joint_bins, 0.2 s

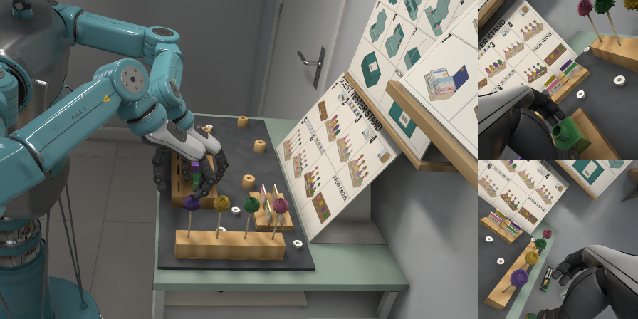R joints 93 85 -60 134 75 -87 56, 421 -350 211, 0 1 -100, 99 -15 0, 50, tips 15 15 124, 24 79 125, 6 80 125. L joints 95 -6 -92 88 49 -92 95, 485 -110 76, 0 1 -100, -100 -1 0, 50, tips 15 -14 124, 24 -79 125, 6 -79 126. Torso joints 269. Base. Camera 375 -1062 715, 17 84 -52, 98 -12 13

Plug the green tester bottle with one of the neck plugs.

127 128 127 128 127 129 128 132 128 128 128 128 128 128 128 128 128 135 141 132 146 135 122 130 132 128 128 128 128 128 128 128 128 128 129 128 128 128
